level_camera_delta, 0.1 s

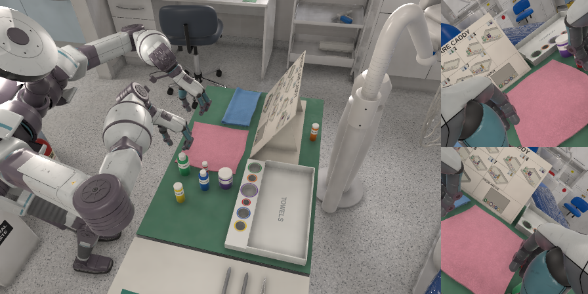R -204 897 880, 2 100 -1, 98 -2 -20, 38, tips 22 28 153, 30 87 155, 6 87 154. L -148 897 1075, 4 100 -1, -93 4 36, 39, tips 21 -29 153, 30 -88 155, 6 -88 154. Base. Camera 999, -3 73 69, 100 4 0

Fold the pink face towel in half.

R502550501499501499501t500500500i500500500m500500500 L501551502500501500501t500500500i500500500m500500500 B500500500
